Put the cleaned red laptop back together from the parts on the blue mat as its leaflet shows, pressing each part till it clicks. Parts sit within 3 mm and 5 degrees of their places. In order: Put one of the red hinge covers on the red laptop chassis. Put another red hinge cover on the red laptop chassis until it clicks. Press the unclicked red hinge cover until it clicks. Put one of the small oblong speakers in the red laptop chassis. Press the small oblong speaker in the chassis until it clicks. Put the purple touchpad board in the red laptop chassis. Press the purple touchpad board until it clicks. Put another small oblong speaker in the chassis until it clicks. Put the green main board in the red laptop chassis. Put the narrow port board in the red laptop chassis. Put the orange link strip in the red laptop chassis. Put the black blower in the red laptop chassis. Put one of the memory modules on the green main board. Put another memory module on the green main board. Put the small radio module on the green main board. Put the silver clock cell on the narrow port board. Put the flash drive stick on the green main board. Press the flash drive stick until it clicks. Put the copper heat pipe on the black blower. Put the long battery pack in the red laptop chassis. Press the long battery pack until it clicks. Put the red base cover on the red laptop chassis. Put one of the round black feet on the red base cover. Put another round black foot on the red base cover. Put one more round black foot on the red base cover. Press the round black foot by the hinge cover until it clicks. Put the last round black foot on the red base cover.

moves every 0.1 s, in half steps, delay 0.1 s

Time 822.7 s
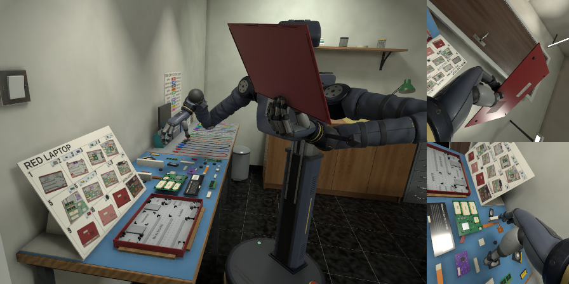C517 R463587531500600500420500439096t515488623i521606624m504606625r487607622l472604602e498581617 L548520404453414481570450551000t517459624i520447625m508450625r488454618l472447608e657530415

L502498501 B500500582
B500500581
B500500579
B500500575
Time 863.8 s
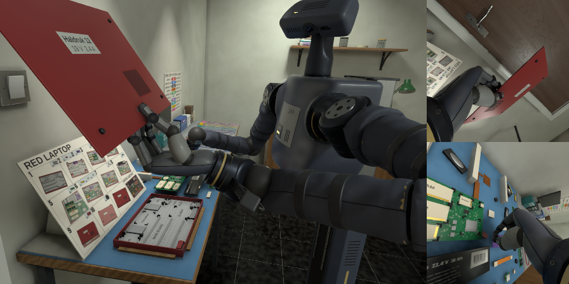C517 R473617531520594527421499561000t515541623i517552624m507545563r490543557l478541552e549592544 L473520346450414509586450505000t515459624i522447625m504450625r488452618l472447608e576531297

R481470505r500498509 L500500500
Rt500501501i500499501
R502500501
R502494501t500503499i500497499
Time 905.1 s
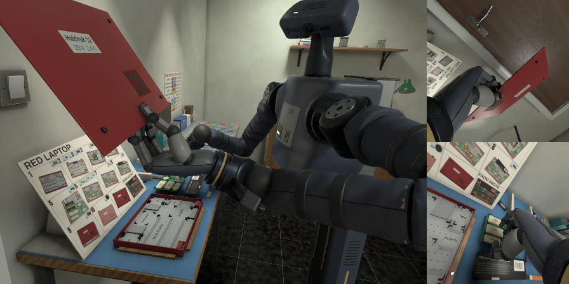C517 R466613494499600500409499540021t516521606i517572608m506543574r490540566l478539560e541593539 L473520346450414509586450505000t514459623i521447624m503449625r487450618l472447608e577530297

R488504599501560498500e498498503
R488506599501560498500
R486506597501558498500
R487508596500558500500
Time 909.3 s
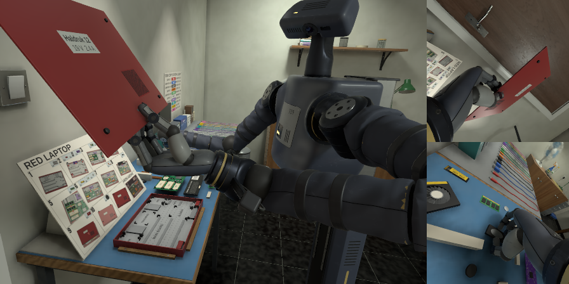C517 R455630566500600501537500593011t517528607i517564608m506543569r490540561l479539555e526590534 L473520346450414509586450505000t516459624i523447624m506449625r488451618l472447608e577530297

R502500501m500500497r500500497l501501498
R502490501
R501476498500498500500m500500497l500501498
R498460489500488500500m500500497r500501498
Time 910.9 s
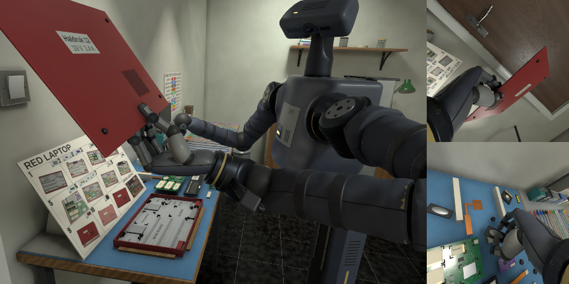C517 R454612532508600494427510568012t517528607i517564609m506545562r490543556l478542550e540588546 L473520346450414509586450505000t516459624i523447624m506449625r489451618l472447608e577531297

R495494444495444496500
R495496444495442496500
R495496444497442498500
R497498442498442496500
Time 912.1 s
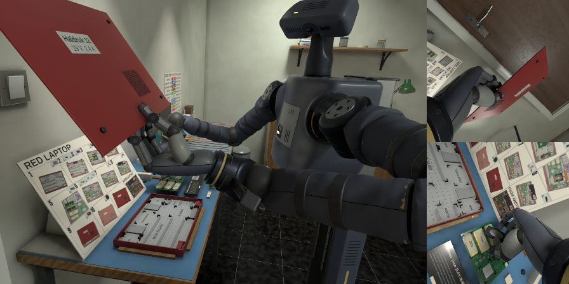C517 R453612494518598512418521447012t517528607i517564609m506545562r490543556l478542550e526582544 L473520346450414509586450505000t516459624i523447625m504449625r489451618l472447608e577530297

R498508443502442497500
R499512442502442497500
R499514442502444497500 Li499522489m500514492
R498516443504446498500
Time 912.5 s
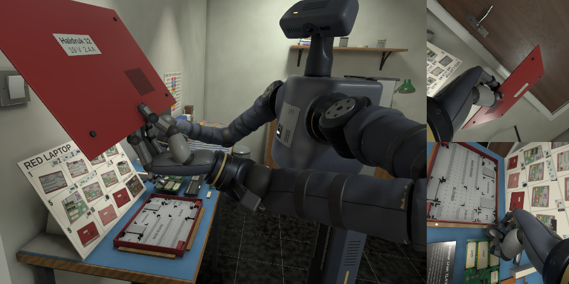C517 R453614483514597520445525420012t517528607i517564609m506545562r490543556l478542550e520582539 L473520346450414509586450505000t516459624i520446625m506449625r489453617l472447608e577530297

R498522446504446498500
R500528454504454498500 Lm502512493
R501532466501466498500
R499530482500480500500
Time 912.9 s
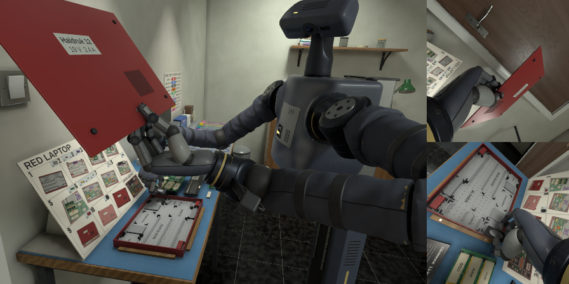C517 R452620471506596527481528406012t517528607i517564609m506545562r490543556l478542550e512583529 L473520346450414509586450505000t516459624i521446625m505450625r489453617l472447608e577530297

R499526494 Li498521489m500513492r500501499
R501514498
R502504501500500500500
hold
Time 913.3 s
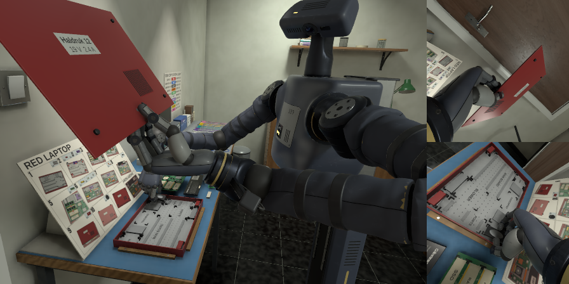C517 R452624471505596528484528405012t517528607i517564609m506545562r490543556l478542550e512584528 L473520346450414509586450505000t516459624i521447625m505450625r489452617l472447608e577530297

hold
hold
R500500500498502499500
R500500500495502496500
R500502500494502495500
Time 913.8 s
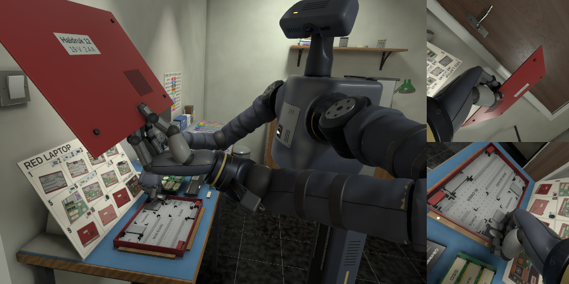C517 R452624471506596526484527405012t517528607i517564609m506545562r490543556l478542550e512584528 L473520346450414509586450505000t516459624i521447625m505450625r489452617l472447608e577530297

R500502500494502495500
R497502500495504496500
R497500500495504496500
R500500500494502495500 Lt501461475r500501500
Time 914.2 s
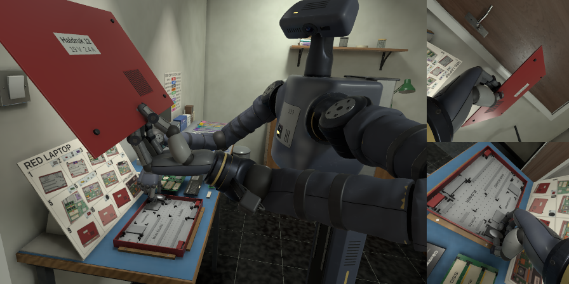C517 R452624470510597523483524404012t517528607i517564609m506545562r490543556l478542550e512584528 L473520346450414509586450505000t516459624i521447625m505450625r489452617l472447608e577530297

R500500500494502495500
R499502502495502496500
R499502502495502496500
R500502500495504496500
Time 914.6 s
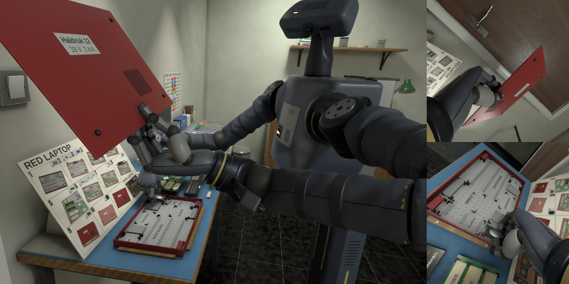C517 R452625470514597518482520404012t517528607i517564609m506545562r490543556l478542550e512584527 L473520346450414509586450505000t516459623i521447625m505449625r488452617l472447608e577530297

R500500500494504495500
R498500499492502497500
R498502499494502498500
R500508500497502498500
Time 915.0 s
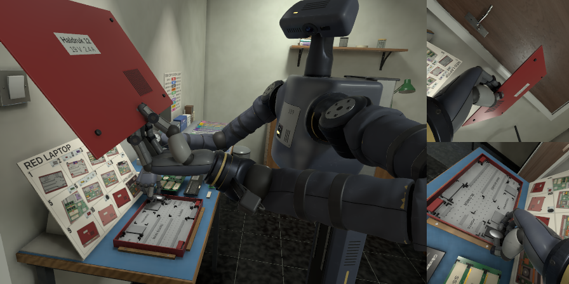C517 R452625470517598513480516403012t516528607i517564609m506545562r490543556l478542550e512585527 L473520346450414509586450505000t516459623i521447625m505449625r488452617l472447608e577530297

R500510500
hold
R501504498
hold
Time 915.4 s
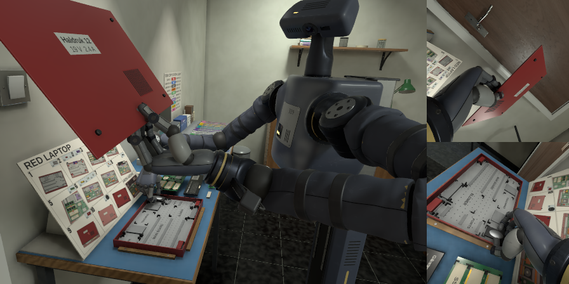C517 R452626470518598512480516403012t517527608i518564608m506545562r490543556l478542550e512585527 L473520346450414509586450505000t516459623i521447625m505449625r488452617l472447608e577530297

hold
hold
R501500498
R501498498501500498500
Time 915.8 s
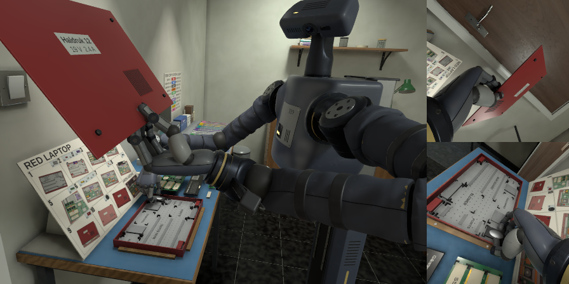C517 R452626470518598512480516403012t517527608i518563608m506545562r490543556l478542550e513585527 L473520346450414509586450505000t516459623i521447625m505449625r488452617l472447608e577530297

R501500498500502497500
R501500498500502497500
R501500498500502497500
R500502497501502496500
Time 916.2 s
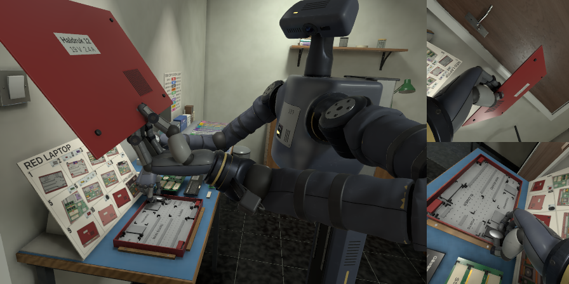C517 R452626470520597512479516404012t516527608i518563608m506545562r490543556l478542550e512585527 L473520346450414509586450505000t516459623i521447625m505449625r488452617l472447608e577530297

R500502497501504496500
hold
R501504498
R501508498
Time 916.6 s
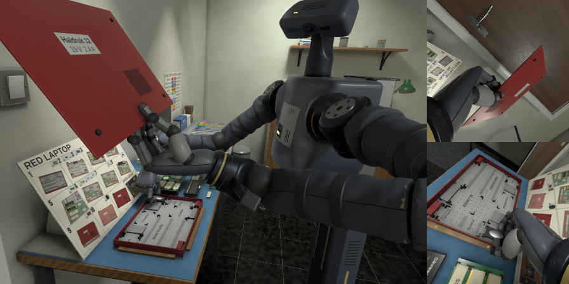C517 R452626470522597512478517404012t516527608i518563608m506545562r490543556l478542550e512585526 L473520346450414509586450505000t516459623i521447625m505449625r488452617l472447608e577530297

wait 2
R500506497
hold
Rt502508495i501494498
hold
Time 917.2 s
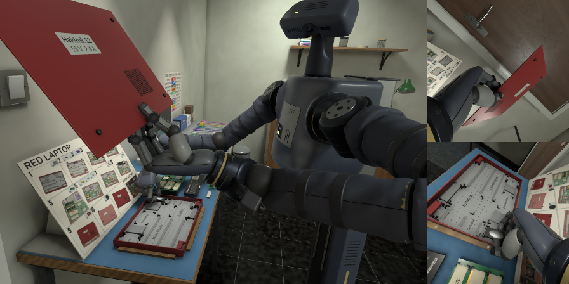C517 R452626470522597512478517404012t516527608i518563608m506545562r490543556l478542550e512585526 L473520346450414509586450505000t516459623i521447625m505449625r488452617l472447608e577530297

hold
R500500500
hold
hold
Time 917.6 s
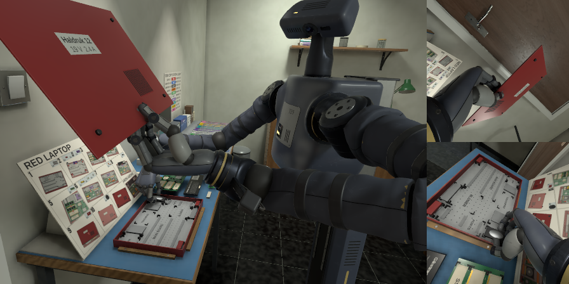C517 R452626470522597512478517404012t516527608i518563608m506545562r490543556l478542550e512585526 L473520346450414509586450505000t516459623i521447625m505449625r488452617l472447608e577531297

hold
R500500500
hold
hold
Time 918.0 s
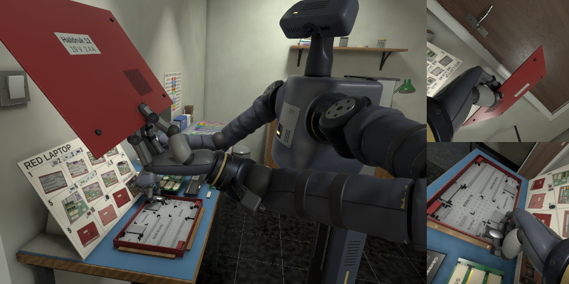C517 R452626470522597512478517404012t516527607i518564609m506545562r490543556l478542550e512585526 L473520346450414509586450505000t516459623i521447625m505449625r488452617l472447608e577530297

hold
Rt501505497i500495498
Rt500501499i500498499
Rt500499500i500501500
Rt500497500i500502500
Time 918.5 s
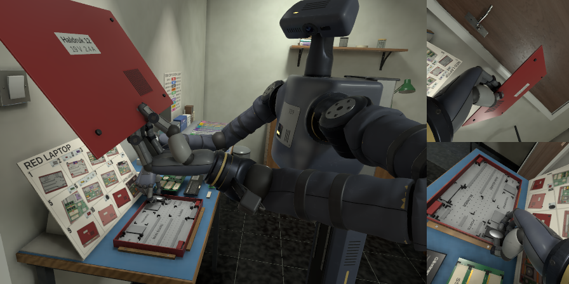C517 R452626470522597512478517404012t516527607i517564609m506545562r490543556l478542550e512585526 L473520346450414509586450505000t516459623i521447625m505449625r488452617l472447608e577530297

Rt500496500i500504500
hold
Ri500504500m500499502r500499501l500499501
hold
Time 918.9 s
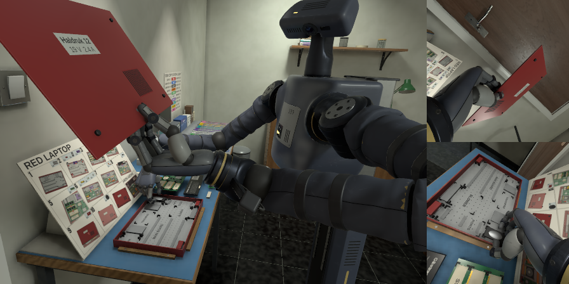C517 R452626470522597512478517404018t516523607i517568609m506545563r490543556l478542551e512585526 L473520346450414509586450505000t516459623i521447625m505449625r488452617l472447608e577530297

R500498500
R501496498r500500501
R501492498t500501499m500500503r500499503l500500502
Ri500499499m500500506r500499504l501499503
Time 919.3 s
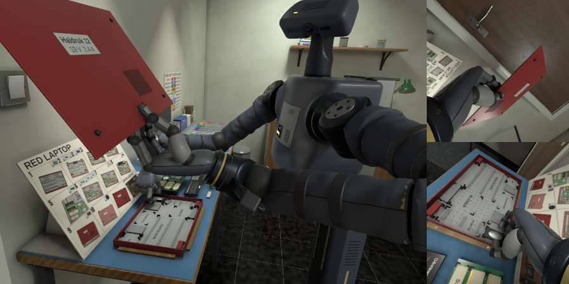C517 R452625470522597512478517404018t516523607i517570609m506544565r490542558l478541552e512585526 L473520346450414509586450505000t516459623i521447625m505449625r488452617l472447608e577530297

R500498500t501502499m500500506
Rm500500505r500497504l501499505 Lt500461476i498522489r500501500
Rm500499504r500498504
R500500500500502500500t500504500i500495500m500499503r500500505l500499505
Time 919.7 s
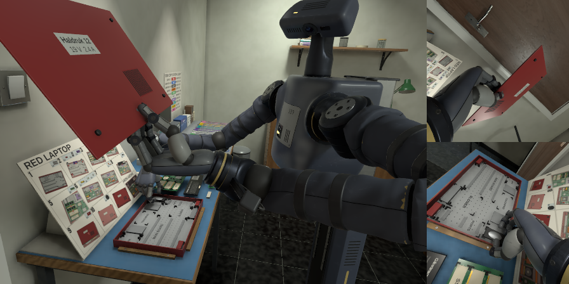C517 R452625470522597512478517404016t517525606i517569608m506544572r490539563l479540557e512584526 L473520346450414509586450505000t516459623i521446625m505449625r488452618l472447608e577530297

R500500500500508500500t500504500r500501503
R502500501500512503500i500495500
R503498502499516504500t500502500i500495500
R503498502502518504500t500502500i500495500
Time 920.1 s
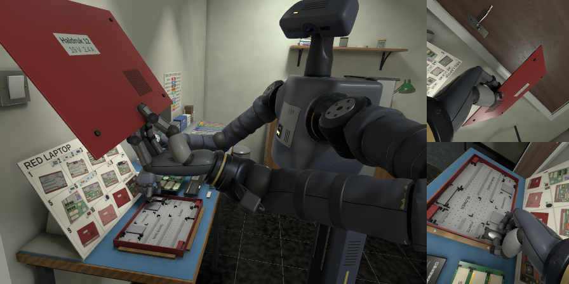C517 R452625470521597510469517406009t517529606i518563608m506543574r490540566l478539560e514585528 L473520346450414509586450505000t516459623i521446625m505449625r488452618l472447608e577530297

R502500501502518504500t501502500i501495500
R502500501501518506500t501503500i501495500
R503500502501518506500t500503500i501495500
R502500501500518503500t500504500i501495500
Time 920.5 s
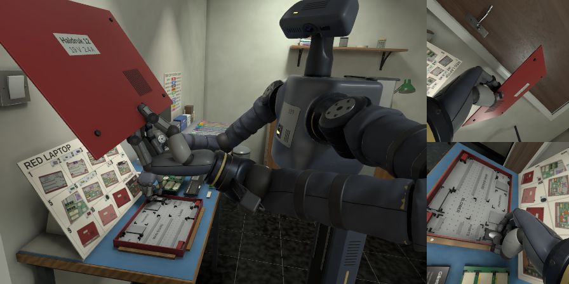C517 R452625470519598509456516412002t518532606i519557608m506543574r490540566l478539560e517587530 L473520346450414509586450505000t516459623i521446625m505449625r488452618l472447608e577530297

R502500501500516503500i500495500
R502500501501516506500t500504500i500496500
R503500502501518506500t500503500
R503500502502518504500t499504500
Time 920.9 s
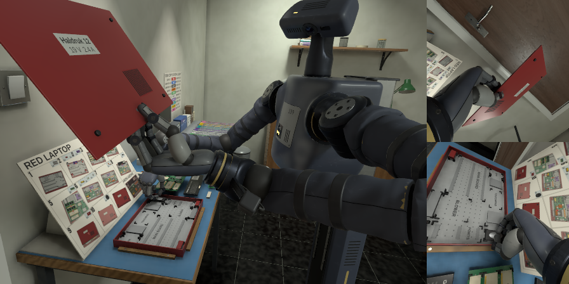C517 R453625470517598507446515417000t518536606i519552608m506543574r490540566l478539560e520588531 L473520346450414509586450505000t516459623i521446625m505449625r488452618l472447608e577530297

R502500501502518504500t500503500
R502500501501518506500t500504500
R502498501501518506500t500505500
R502500501502518504500t501506496i502493495m500500499r500500499l501500499
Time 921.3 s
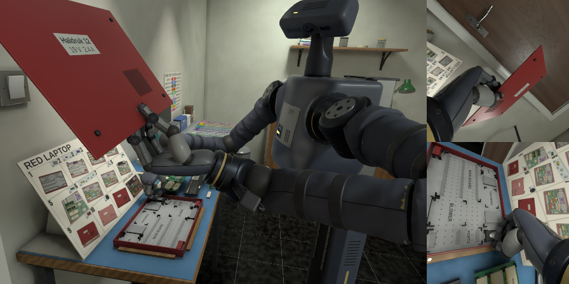C517 R453625471514599505434514426000t517540607i519552609m506543574r490540566l478539560e523589532 L473520346450414509586450505000t516459623i521446625m505449625r488452618l472447608e577530297

R502500501502518504500t501508495i502490494m500500497r500500497l501500497
R502500501499516504500t501502497i500495497l501501497
R502500501499516504500t500501499i498498499m500500497r500500497l501500497
R502500501502518504500m500500497r500500497l500500498
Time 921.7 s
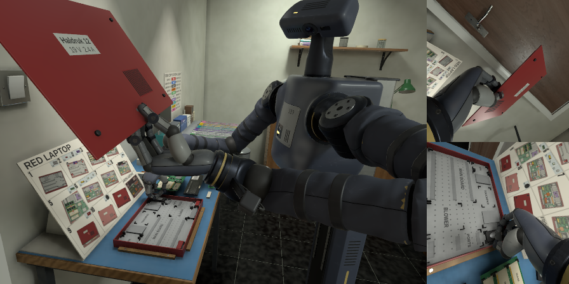C517 R453625471512599504424511436000t517540606i520551608m506543571r490540563l479540557e526591533 L473520346450414509586450505000t516459623i521446625m505449625r488452618l472447608e577530297

R503500500502518504500m500500497l500500498
R504500501501518506500m500501498r500501498
R502498501501518506500l500501499
R502500501502516504500t501501499i501499499
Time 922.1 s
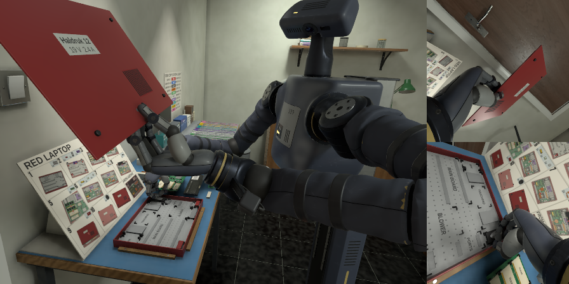C517 R453625471508600503415509448000t517540606i519551608m507544568r490541560l479540555e529593532 L473520346450414509586450505000t516459623i521446625m505449625r488452618l472447608e577530297

R502500501500512503500
R502502501500510503500
R502508501t500502499
R502514501
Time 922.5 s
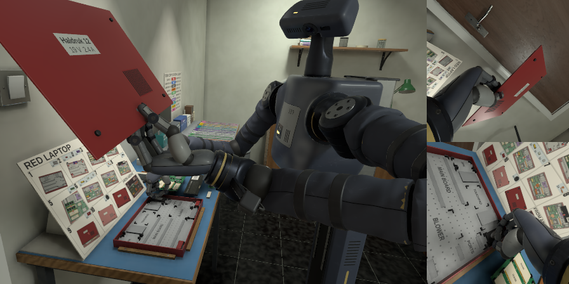C517 R454626471507600503411507455000t518539606i520551608m507544568r490541560l479540555e531595531 L473520346450414509586450505000t516459623i521446625m505449625r488452618l472447608e577530297

R500514500
R500512500
R500514500
R502516501t501507496i501494497m500500501r500500501
